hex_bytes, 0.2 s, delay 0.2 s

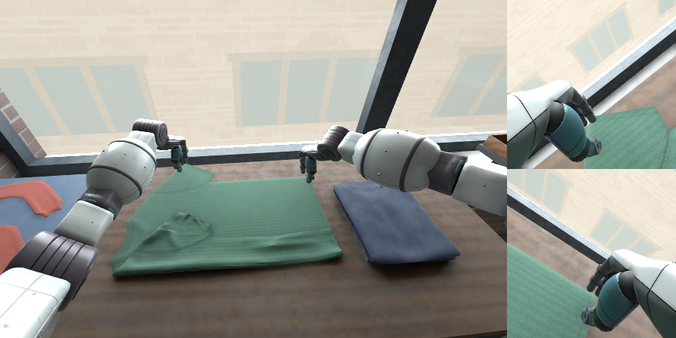R 212 621 708, 0 100 0, -9 0 100, 34, tips 21 31 153, 30 85 155, 6 85 154. L -301 622 772, 0 100 0, -5 0 -100, 34, tips 21 -32 153, 30 -85 154, 6 -88 154. Base. Head -5 40. Camera 1474, 0 64 77, 100 0 0

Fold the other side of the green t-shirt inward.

7FD81A802800800800B718008008008008008008008008007FB7F27FB8007F777EBFA8027A57F280082B7F4800800800800800800800800
